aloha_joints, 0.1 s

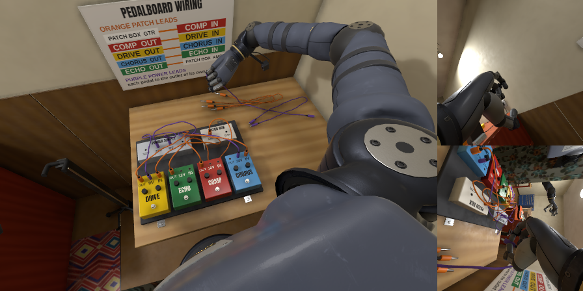R joints 79 60 -99 63 -27 73 21, 576 -343 187, 54 43 -72, -61 79 2, 0, tips 18 36 106, 19 56 108, 7 45 63, -10 44 55, -22 42 50. L joints -1 65 -13 139 153 49 -98, 520 285 367, 86 0 -50, -50 0 -86, 33, tips 15 -13 110, 15 -80 110, 7 -43 74, -10 -40 66, -21 -39 60. Torso joints 794. Base. Head -36 58. Camera 106 -40 671, 43 -31 -85, -59 -81 0
[-0.022, 1.127, -0.225, 2.430, 2.667, 0.853, -1.706, 0.35, 0.015, -0.013, 0.110, 0.015, -0.080, 0.110, 0.007, -0.043, 0.074, -0.010, -0.040, 0.066, -0.021, -0.039, 0.060, 1.380, 1.043, -1.733, 1.101, -0.479, 1.277, 0.367, 0.00, 0.018, 0.036, 0.106, 0.019, 0.056, 0.108, 0.007, 0.045, 0.063, -0.010, 0.044, 0.055, -0.022, 0.042, 0.050, 0.794, 0.000, 0.000, 0.000, -0.630, 1.015]

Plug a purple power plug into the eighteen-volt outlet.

[-0.024, 1.129, -0.223, 2.431, 2.666, 0.853, -1.705, 0.35, 0.015, -0.013, 0.110, 0.015, -0.081, 0.110, 0.007, -0.043, 0.074, -0.010, -0.040, 0.066, -0.021, -0.039, 0.060, 1.309, 0.974, -1.659, 1.059, -0.400, 1.214, 0.251, 0.00, 0.021, 0.055, 0.095, 0.024, 0.037, 0.094, 0.007, 0.045, 0.063, -0.010, 0.044, 0.055, -0.022, 0.042, 0.050, 0.794, 0.000, 0.000, 0.000, -0.628, 1.014]
